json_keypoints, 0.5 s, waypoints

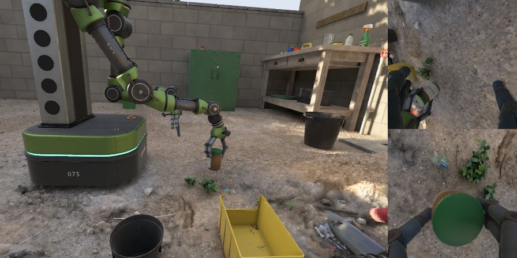R 620 -110 132, -11 -31 -94, -86 -44 25, 61, tips 0 -38 145, 12 40 146, -12 40 147. L 420 114 191, 10 -59 -80, 18 80 -57, 126, tips 0 75 145, 12 -74 147, -12 -74 147. Camera 430 -990 505, 8 96 -26, 100 -7 5
{"right": {"points": [633.6, -72.3, 245.3, 654.9, -92.1, 122.1, 585.3, -127.7, 142.2], "thumb": [0.0, -37.9, 144.9], "index": [11.5, 39.7, 146.5], "middle": [-11.5, 40.1, 146.5]}, "left": {"points": [407.0, 184.7, 286.8, 432.5, 172.9, 149.1, 406.7, 55.3, 232.0], "thumb": [0.0, 75.1, 145.4], "index": [11.5, -74.1, 146.5], "middle": [-11.5, -74.1, 146.5]}}

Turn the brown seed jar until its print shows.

{"right": {"points": [639.1, -80.0, 184.4, 655.1, -102.6, 63.1, 597.6, -131.1, 78.8], "thumb": [0.0, -17.4, 140.2], "index": [11.5, 23.1, 143.7], "middle": [-11.5, 22.5, 143.7]}, "left": {"points": [407.4, 185.4, 287.0, 432.9, 173.8, 149.4, 407.2, 56.1, 232.0]}}
